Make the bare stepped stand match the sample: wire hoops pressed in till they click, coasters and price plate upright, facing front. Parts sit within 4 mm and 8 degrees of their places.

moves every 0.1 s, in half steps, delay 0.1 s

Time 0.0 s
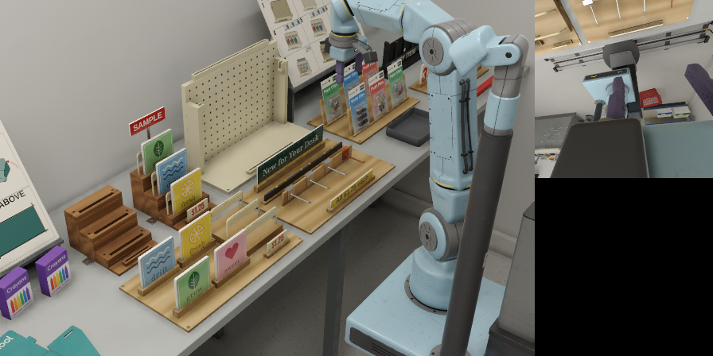C534 R545703662500600501562500578072e591650595

hold
R500496500
R500482500e500482500
R500466500e500464500
R500454500e500456500
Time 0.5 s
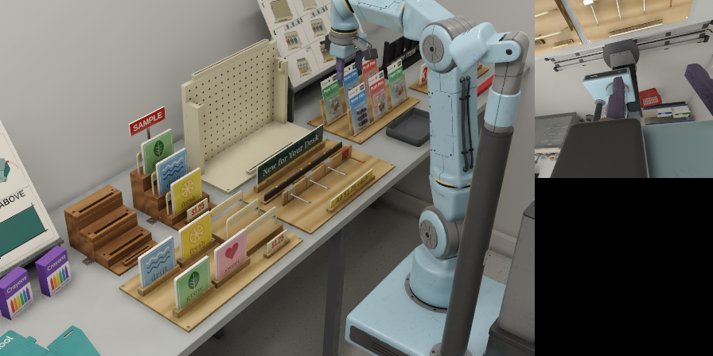C534 R545700662500600501562500578072e591649595

R500446500e500458500
R500454500e500460500
R500460500e500460500
R500462500e500460500
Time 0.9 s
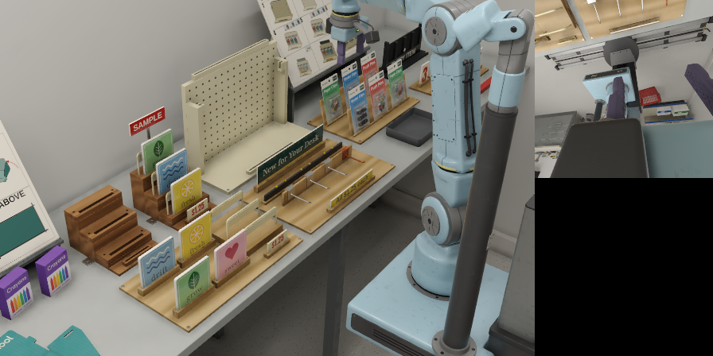C534 R545689662500600501562500578072e591640595

R500460500e500460500
R500466500e500460500
R500482500e500468500
hold
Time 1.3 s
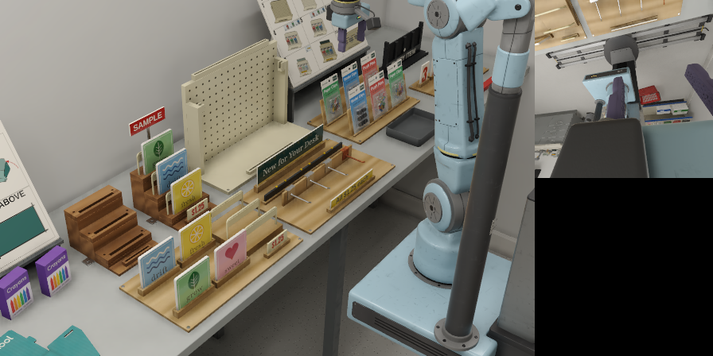C534 R545682662500600501562500578072e591631595

hold
hold
hold
hold
B500503500
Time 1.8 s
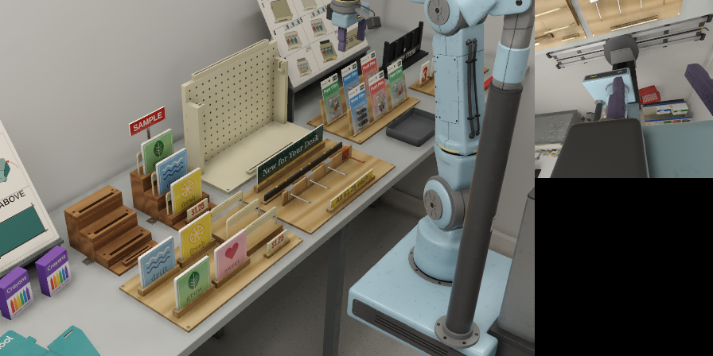C534 R545682662500600501562500578072e591629595

B500511500
B500522500
B500532499
B501541499
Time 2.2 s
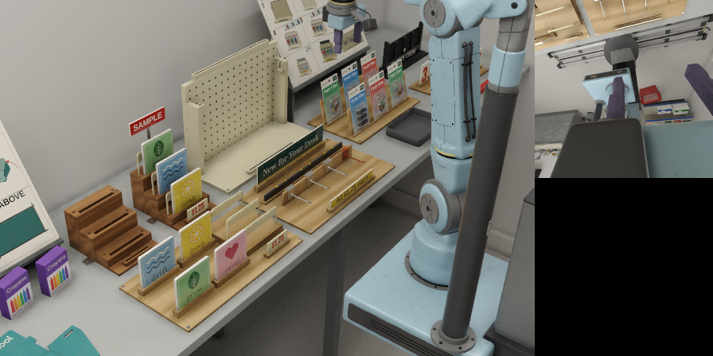C534 R542682659500600500562500578072e588629591

B501549499
B500555500
B500559499
B500562499
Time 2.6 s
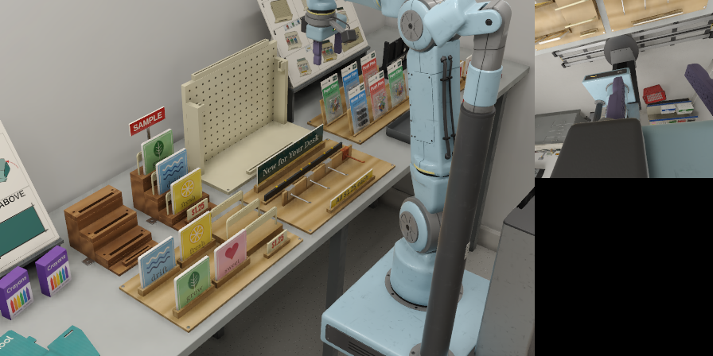C534 R527681640500600501562500578072e575629575

B500564499
B500565499
B500563499
B501561499
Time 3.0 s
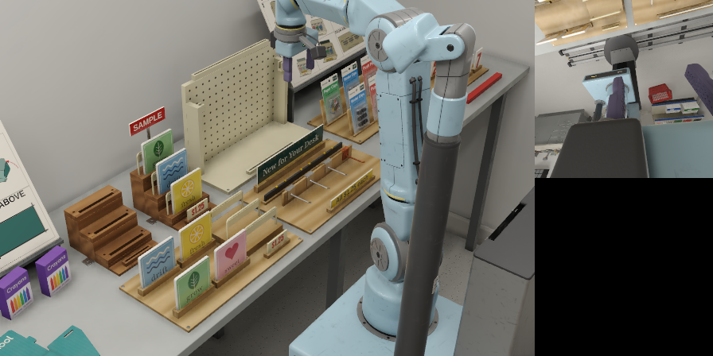C534 R510682619500600501563500578072e558629554

B501556499
B499550499
B499543500
B501534500
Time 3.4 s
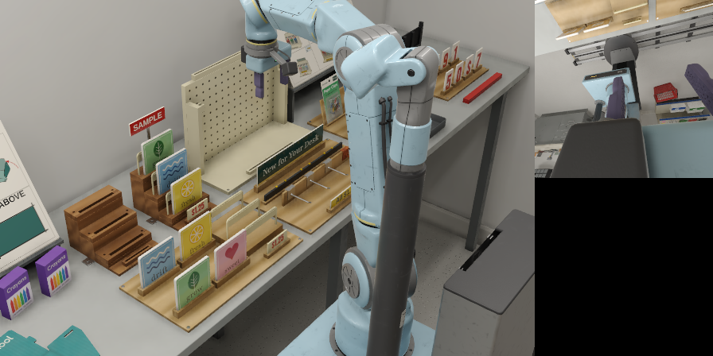C534 R495682600500600501563500578072e542629534

B501524500
B499514499
hold
hold
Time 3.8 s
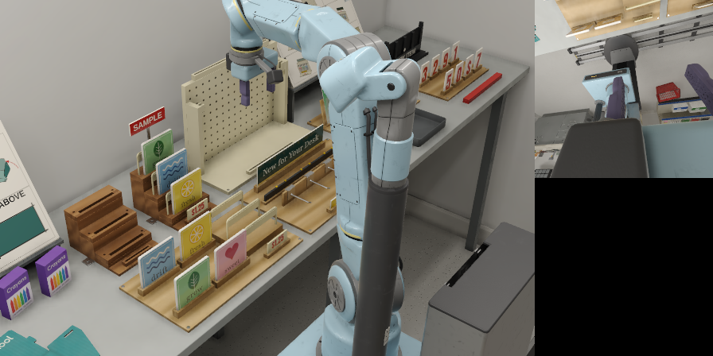C534 R489681593500600501563500578072e535629525

hold
hold
hold
hold
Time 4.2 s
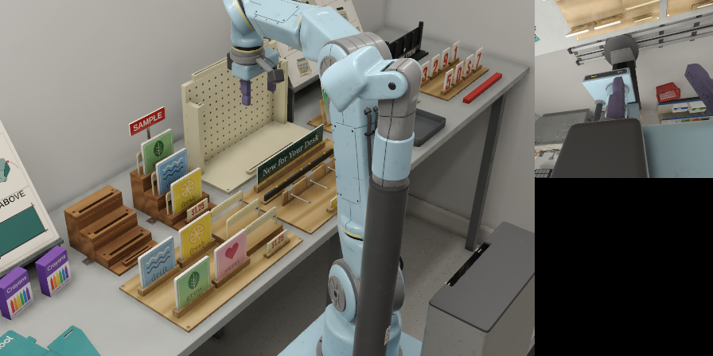C534 R490681594500600501563500578072e535629526

hold
R496518509500510500460
R490536520500522500460
R487550527500530500461
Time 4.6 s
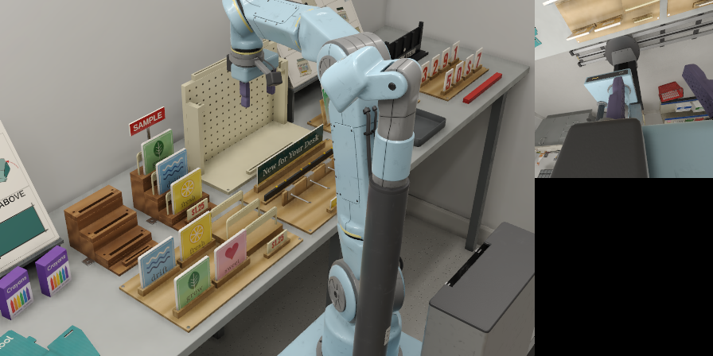C534 R489683594500600501565500576069e534629526

R486554529500534500500
R487558531500536500500
R486558533500536500500
R485558530500536500500
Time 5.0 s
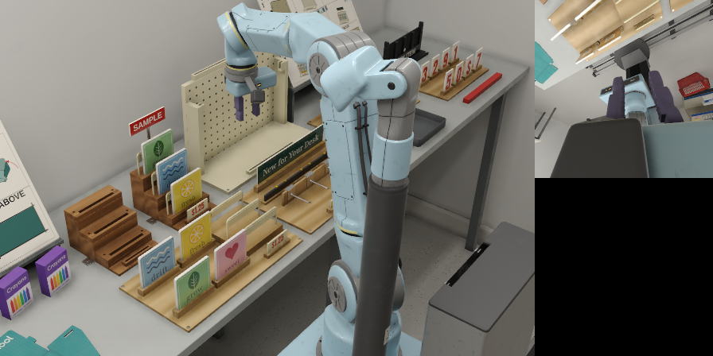C534 R486696601500600500584500555030e531631533

R485558530500536500500
R487558531500536500500
R487556531503536499500
R485556530503536499500
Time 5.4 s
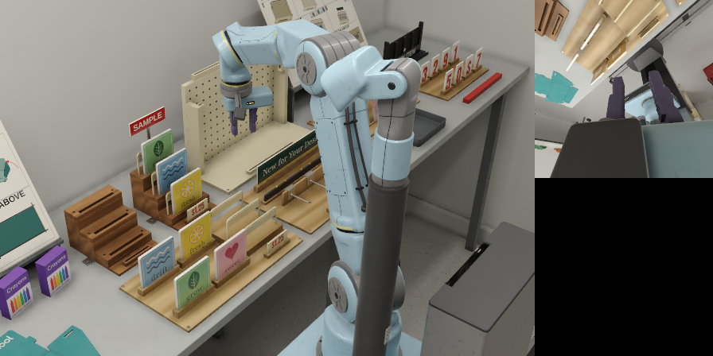C534 R483709608500600500595500530030e526635542

R485558530500536500500
R487558531500534500500
R487556531500534500500
R485556530500536500500
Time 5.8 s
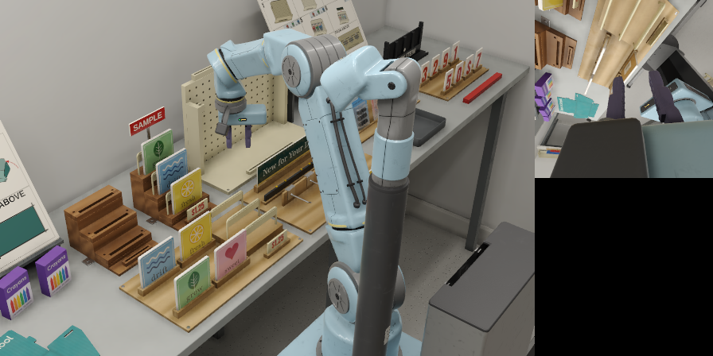C534 R479722615501600500600499503030e520640550

R484558532500536500500
R485560530502536501500
R488558530502536501500
R488558528500534500500
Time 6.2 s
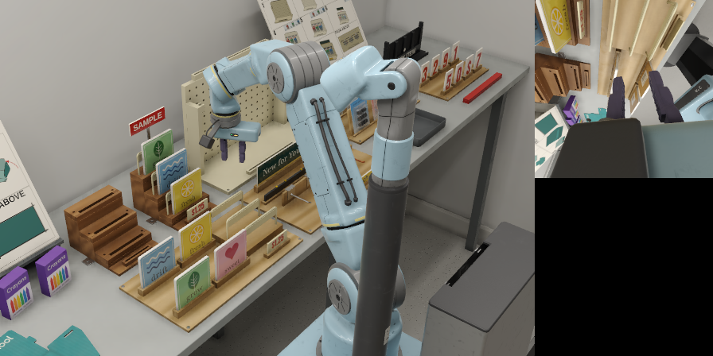C534 R476735622500600500597500476030e514647558

R487560527500536500500
R488560525500536500500
R488560523500534500500
R491564522500532500500
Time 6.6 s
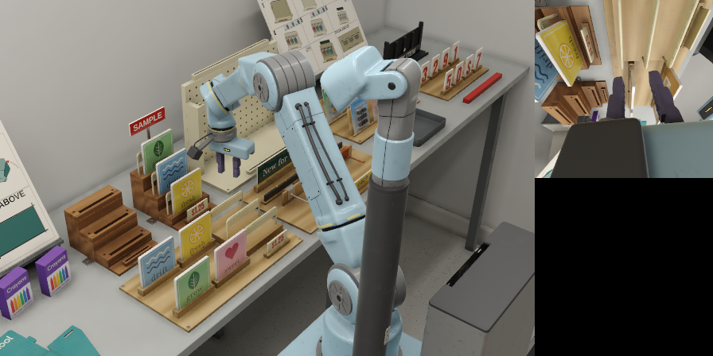C534 R474746627500600500588500453030e507655565

R493562519502526501500
R497554510503516499500e488530523
R498540504e496520518
R500522500500500500500e497510510
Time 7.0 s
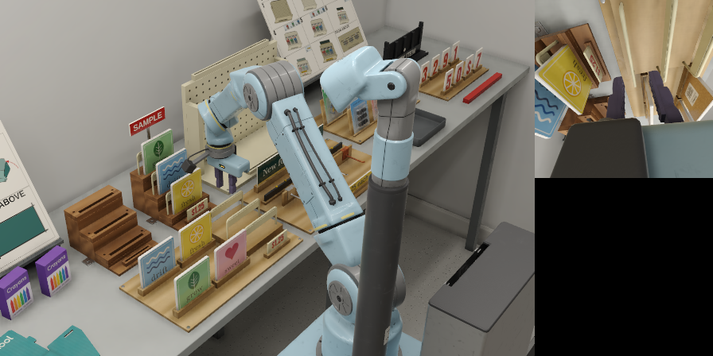C534 R472760631501600500578500437030e503663571

Re498504504
hold
hold
R502514501499500502500
R504528502
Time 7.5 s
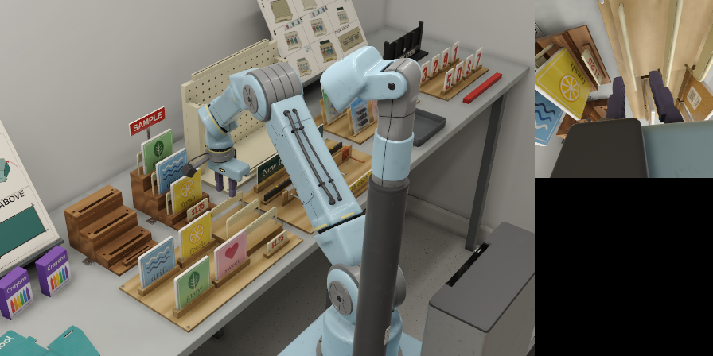C534 R472762631501600500578500437030e502664572

R506534501499500502500
R506532496
R507526495
R505520494
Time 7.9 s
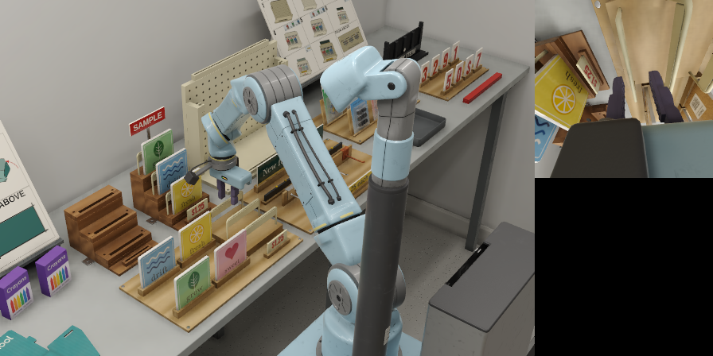C534 R473768631499600500578500437030e502667574

R504512496
hold
hold
R500500500500500500470
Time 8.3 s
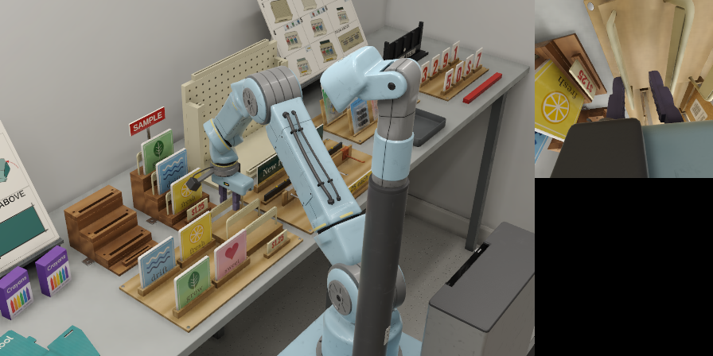C534 R474771630499600500578500437030e502667575

hold
hold
hold
hold
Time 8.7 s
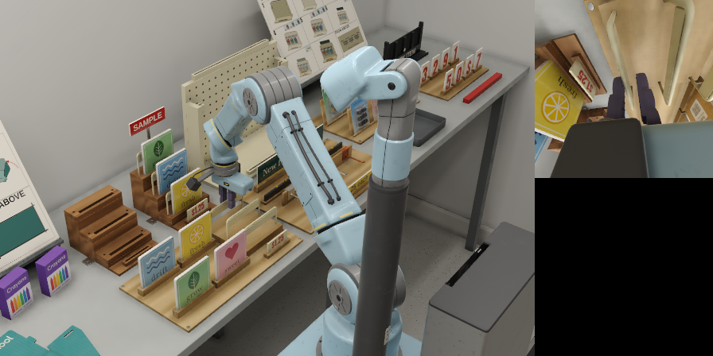C534 R474771630499600500578500437009e502667575

hold
hold
hold
hold
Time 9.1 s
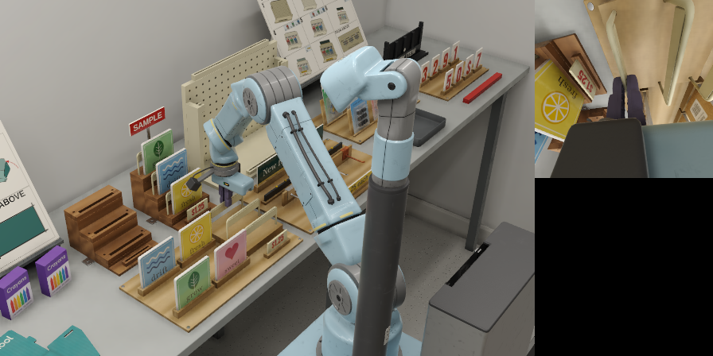C534 R474771630499600500578500437004e502667575

hold
R499480502
R499460502
R496450500
R488450496501500503500
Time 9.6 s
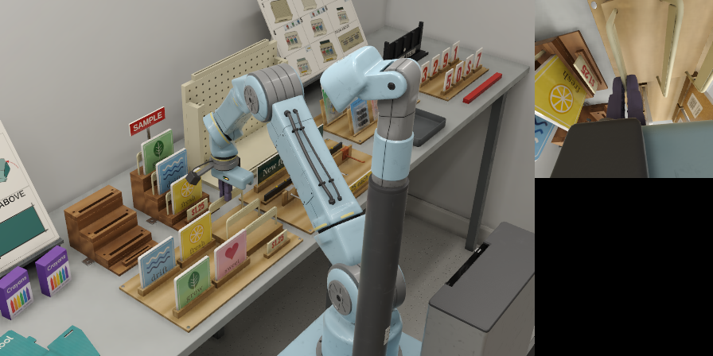C534 R474766630499600500578500437004e503665573

R465440489503500504500
R444428483503500504500
R422432477503500504500
R411440476504500504500
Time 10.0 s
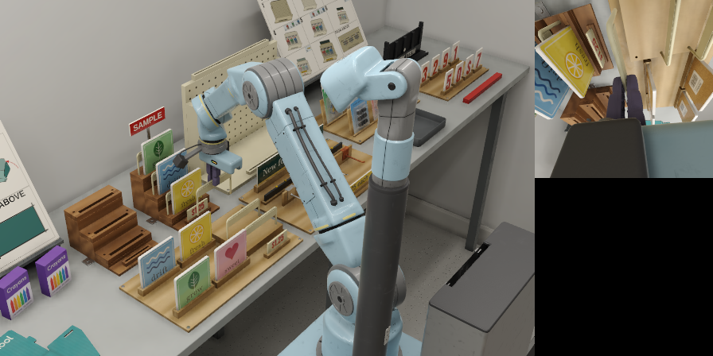C534 R465752627497600501578503437004e502660567

R405450475504500504500
R398456476504500506500
R398466481504500506500
R395468482504500504500
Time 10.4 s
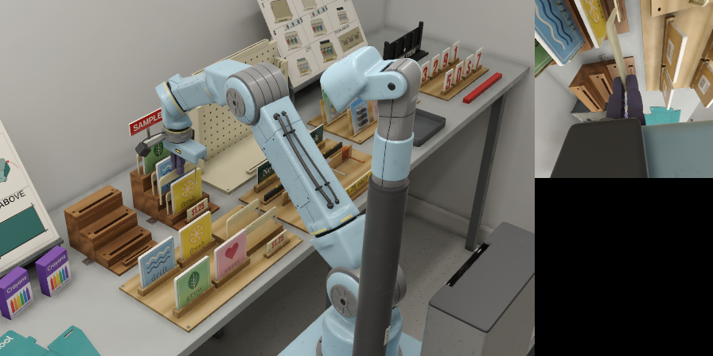C534 R446743622494600504577507437004e495659561

R390474483504500504500
R390482488504500504500
R389490494504500506500
R393496496504500506500
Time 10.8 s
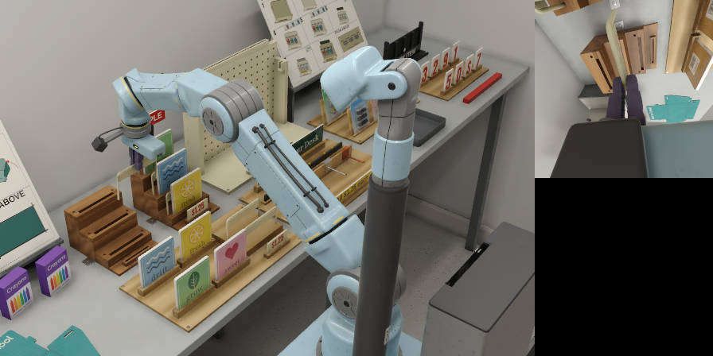C534 R423737619491599507577511437004e483667559

R408506497
R427516499503500504500
R438520503
R455526500
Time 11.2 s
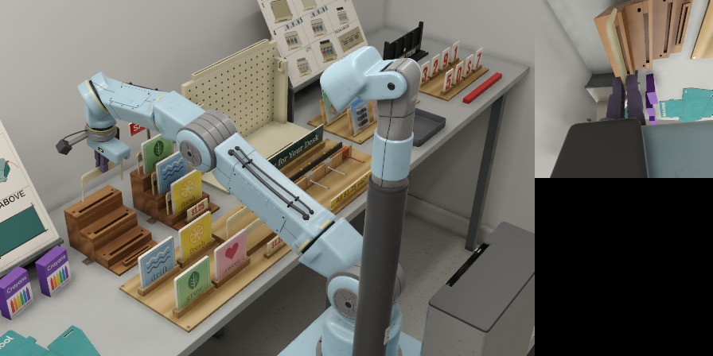C534 R401738618488599509577515437004e471685561

R473528500
R489514499
R497504501
hold
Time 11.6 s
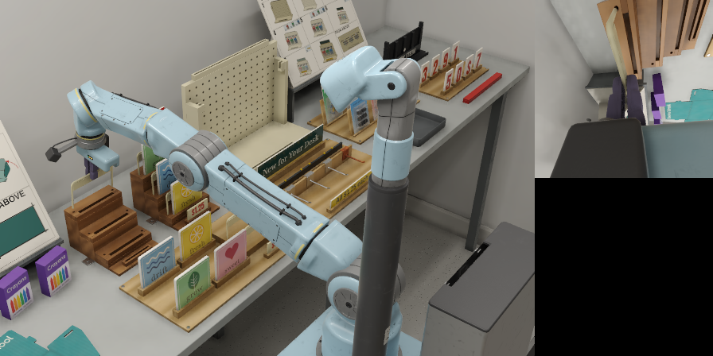C534 R396743618487599509577516438004e467698563

hold
R500500500
hold
R500506500
R500514500
R499516502
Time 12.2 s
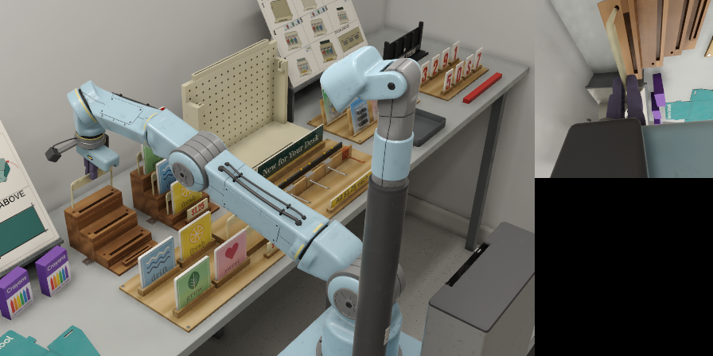C534 R396743618487599509577516438004e467698563

R499512502
R500510500
R500508500
R496510503
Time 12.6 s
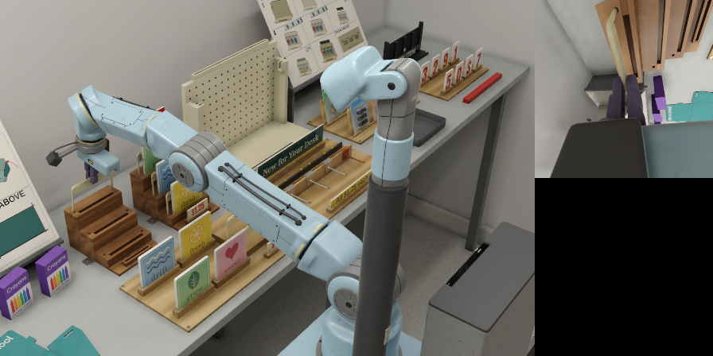C534 R396746618487599509576516437004e467698563

R492510507504498502500
R487510509506498505500
R484512510506500505500
R484514510506498505500
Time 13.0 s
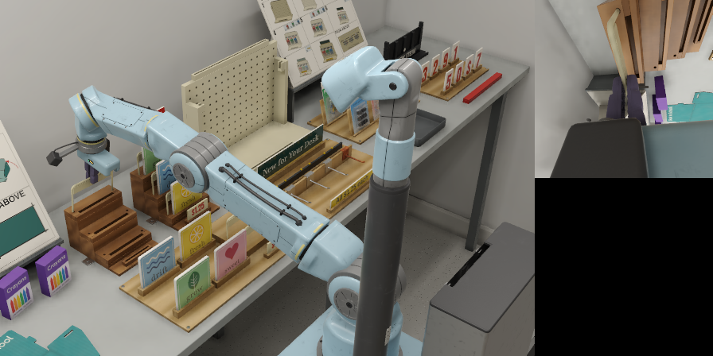C534 R396746619486599509576517438004e467699564

R488518507
R489526504
R489536504502498501500
R490542502
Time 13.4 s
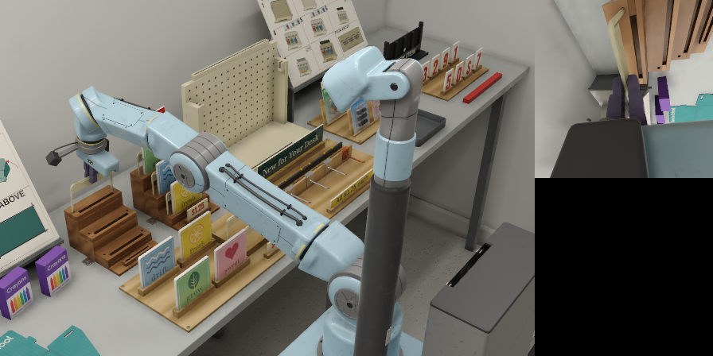C534 R395746619484598512576520438005e467699563

R487546500
R484542501501498503500
R485530504
R488510505
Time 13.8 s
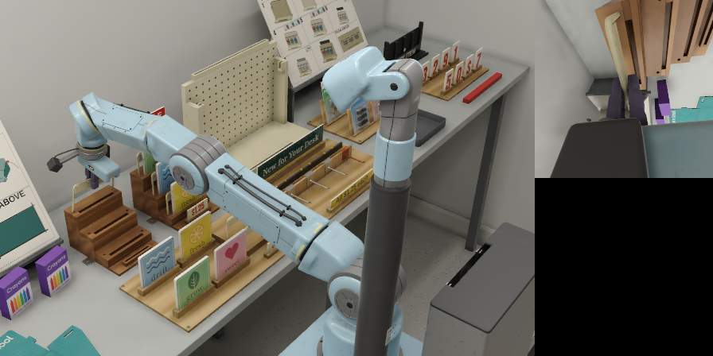C534 R395751619486598511575518437006e466701564

R488492505
R487484505
hold
R489484504
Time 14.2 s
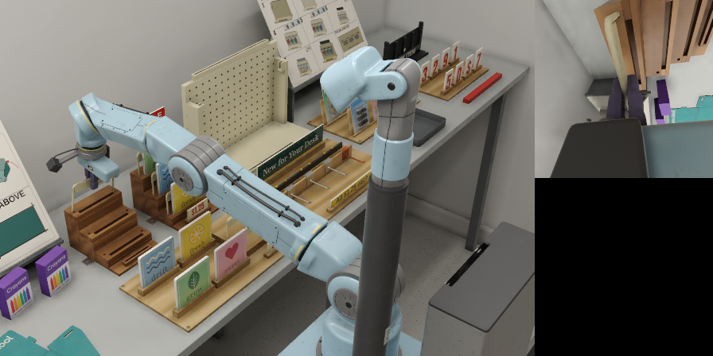C534 R395751619486599510575517436005e466702564

hold
hold
R489486504506494505500
R490488502
R490492502506492505500
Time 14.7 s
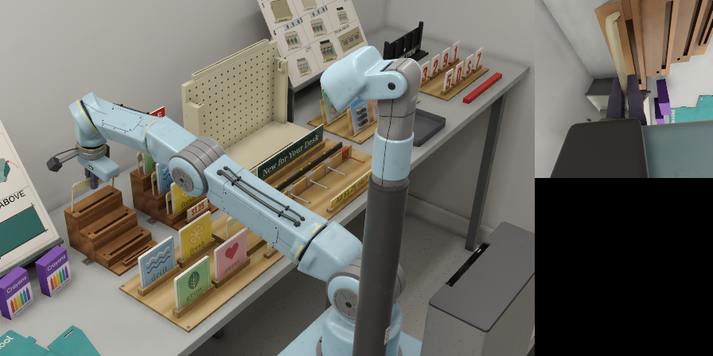C534 R395751619486599509576517437005e466702564

R490494502506490505500
R490496502
R490496502504492506500
R490494502504492506500
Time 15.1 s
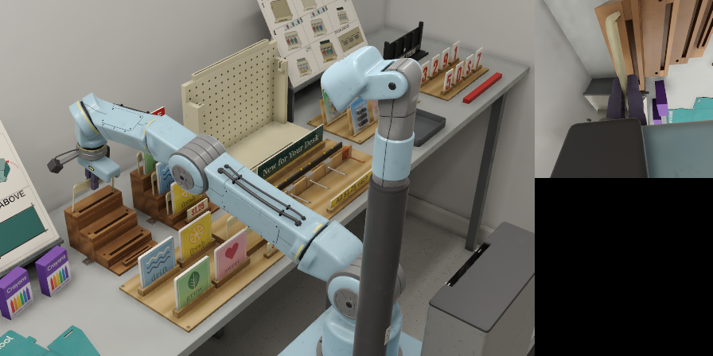C534 R395751619486599510577517439005e466700564

hold
R489494504
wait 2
R489496504
R489496504506496505500
R487498503507496504500
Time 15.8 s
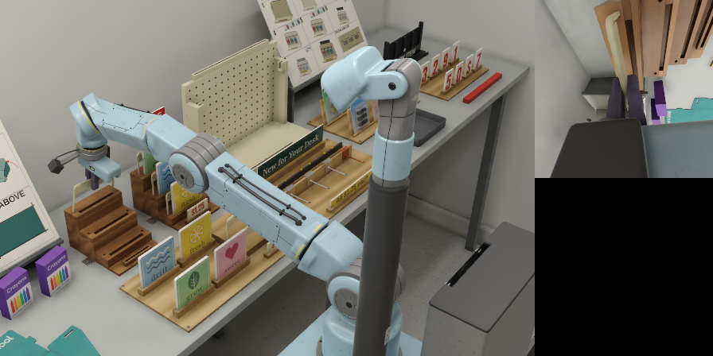C534 R395751619486599510578517440005e466699563

R487498503508496502500
R487500503511496501500
R487500503511496501500
R487502503511496501500
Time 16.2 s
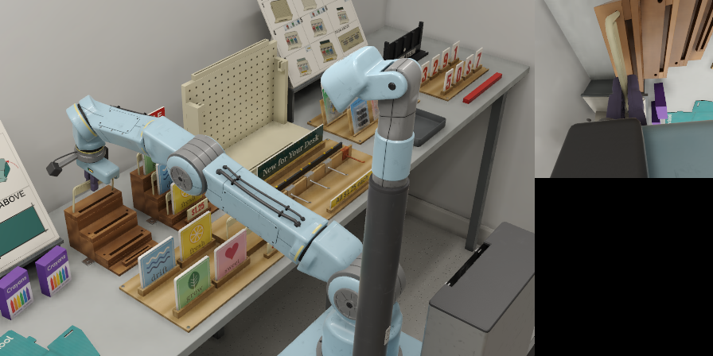C534 R395751619488599512578517440005e465700562

R486502502511496501500
R487502503508496502500
hold
hold
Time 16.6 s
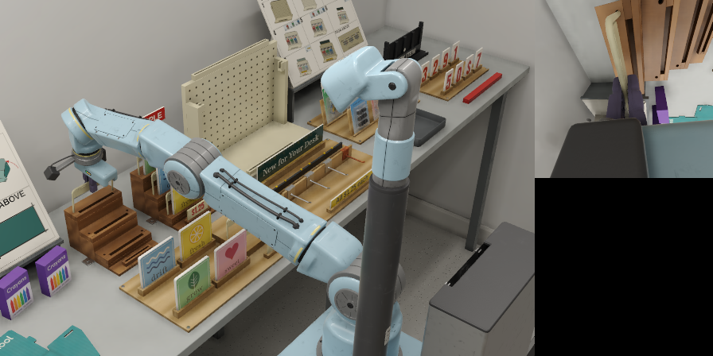C534 R395752618491598516578517440005e464701561

R500500500500500500500
hold
hold
hold
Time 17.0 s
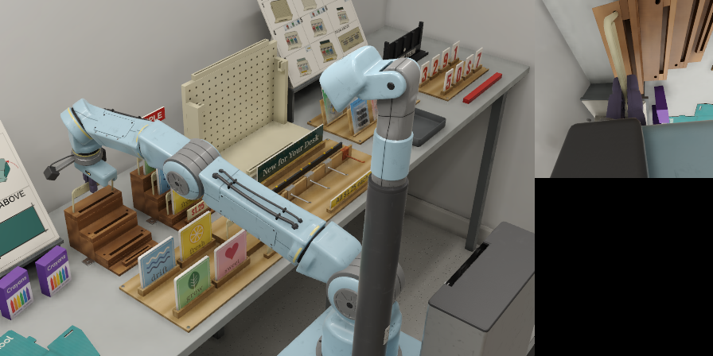C534 R395752618493598516578515439004e464701561

R500500500500500500500
hold
hold
hold
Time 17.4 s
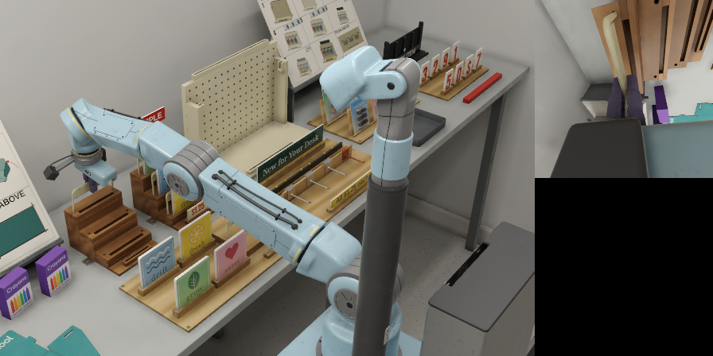C534 R395752618493599515578515439004e464702561

R500500500502498501510
R500500500502498501509
hold
hold
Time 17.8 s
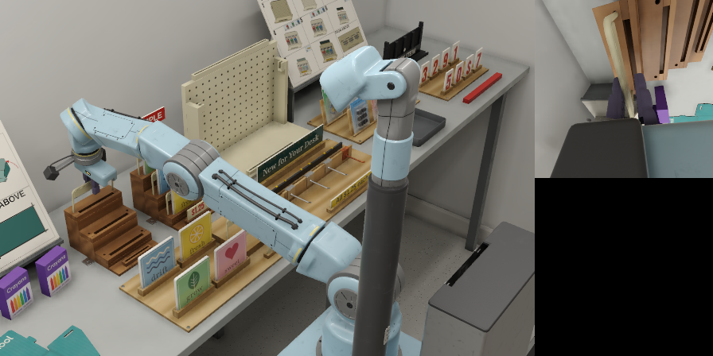C534 R395752618493598516578515439013e464702561

hold
hold
R494496504497500505500
R487492509496500509500
R488490512497500510500
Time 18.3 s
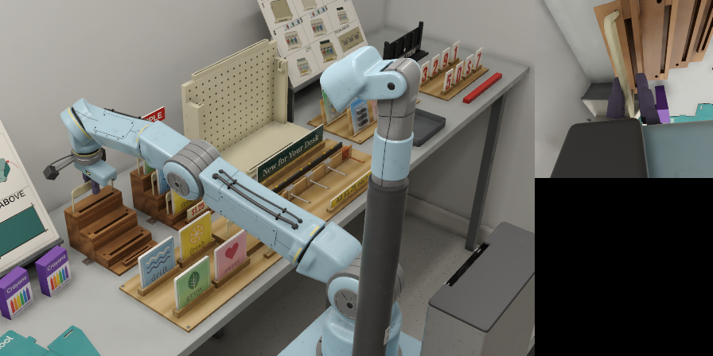C534 R395752618492598516578516439015e464703562

R492488512497500510500
R496484509497500510500
R498490508499500506500
hold
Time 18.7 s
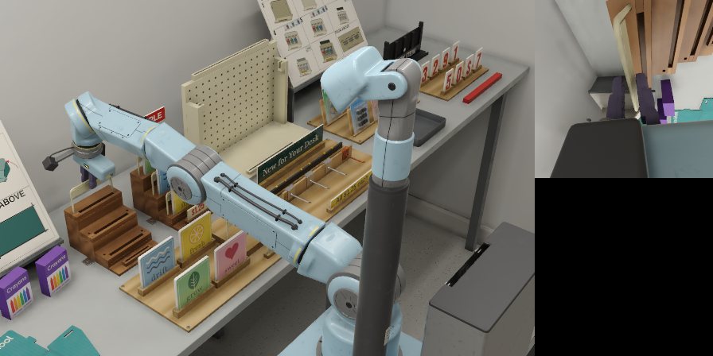C534 R392749621484598513576521438015e465707565

R497498501499500502500
hold
hold
R500500500
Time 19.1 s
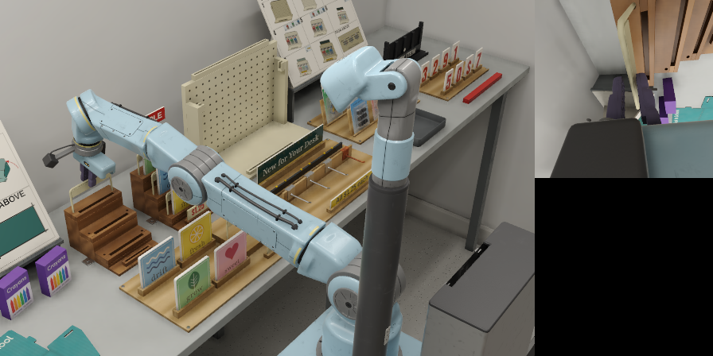C534 R392748621482598512576521438015e465708565

hold
R503500499
R506502496501500498500
R509500495
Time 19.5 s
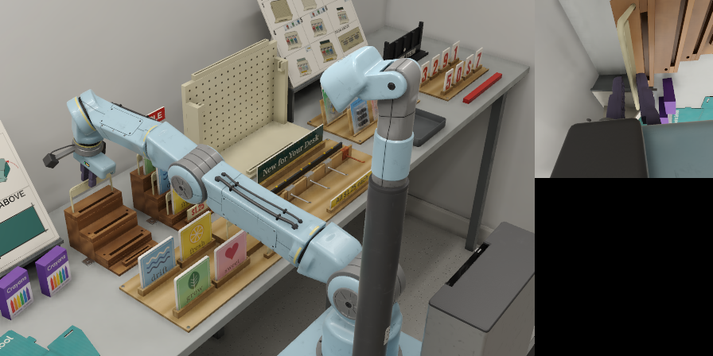C534 R392749621483598513576521438015e465706565

R506502496
R505500498498500499500
hold
R499500502
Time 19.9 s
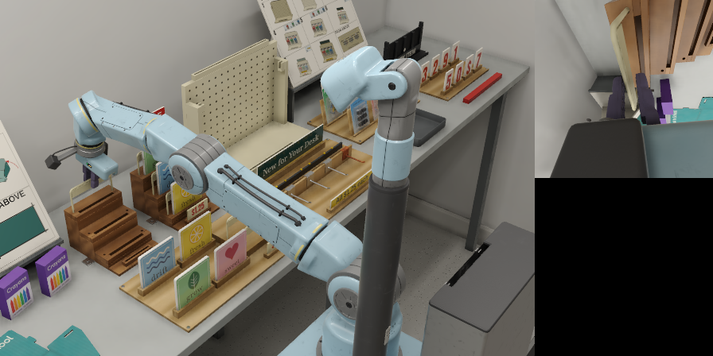C534 R394749620483598512576521438015e466700564

R500500500500500500485
R500500500
hold
hold
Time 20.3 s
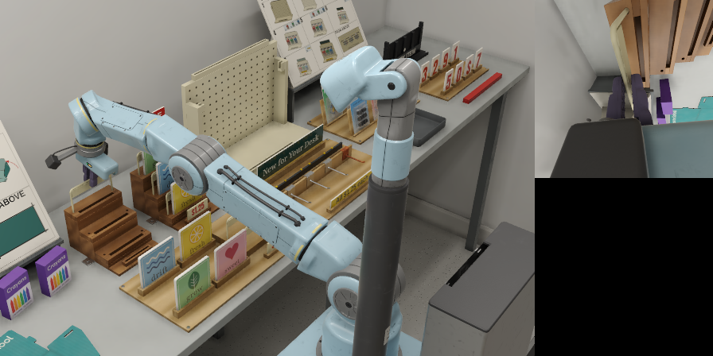C534 R394749620484598512576520438010e466701564

hold
hold
R496502503
R496512504
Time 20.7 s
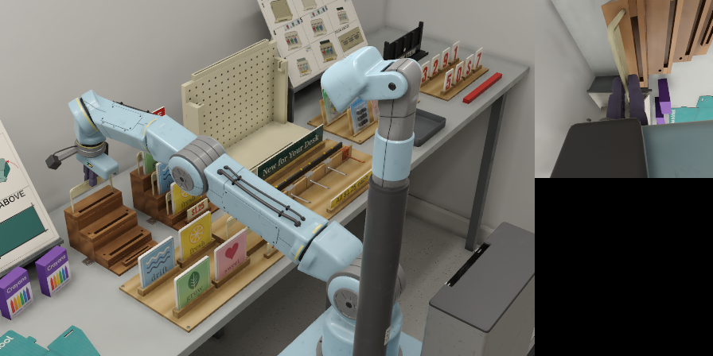C534 R394749620485598511576519438006e466701564

R496522504
R496528504
R494536504
hold
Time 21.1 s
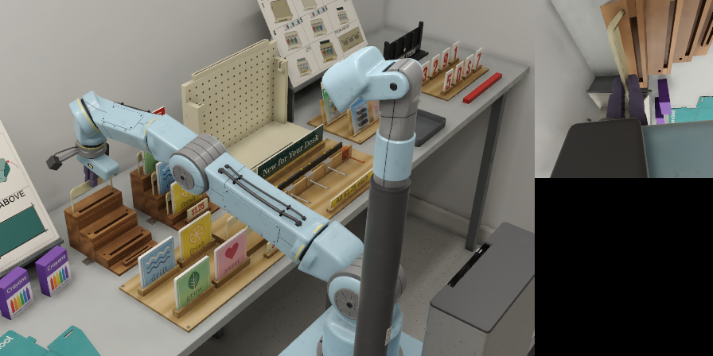C534 R395749620484598511576519438005e466700564

R492530507
R492514507
R492498507
R493496505
